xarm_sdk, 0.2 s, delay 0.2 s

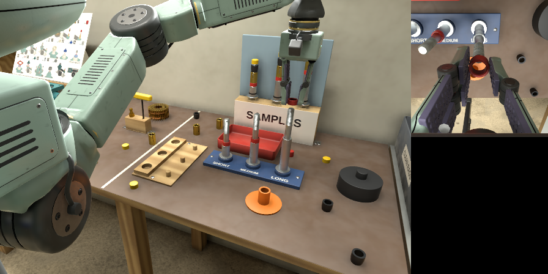R 756 -225 996, -1 0 -100, 0 -100 0, 22. Base. Camera 66 -329 1236, 79 39 -47, 44 -90 -1
arm.set_servo_cartesian([755.8, -224.7, 995.8, -180.0, 0.4, 0.3])
arm.set_gripper_position(159)
base.move(0.0, 0.0, 0.0)

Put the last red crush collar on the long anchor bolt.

arm.set_servo_cartesian([756.8, -224.2, 962.8, -179.9, 0.4, 0.3])
arm.set_gripper_position(132)
base.move(-0.1, 0.0, 0.0)
